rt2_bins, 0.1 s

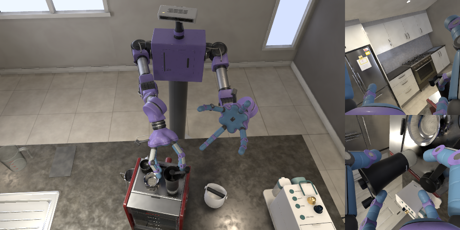R 916 2 1316, 69 28 -67, -66 63 -42, 114, tips 0 -67 179, 66 0 179, 0 66 179, -67 0 179. L 858 194 1533, 77 -53 34, -63 -70 33, 195, tips 0 110 179, 146 0 157, 0 -110 179, -146 0 157. Camera 1465 50 2289, -66 -4 -75, -6 100 0

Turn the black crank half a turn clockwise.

0 131 129 125 128 128 128 116 128 128 128 128 128 128 128 127 128 129 128 128 133 126 128 128 128 128 0 128 128 128 128 128 128 128 128 128 128 128 128
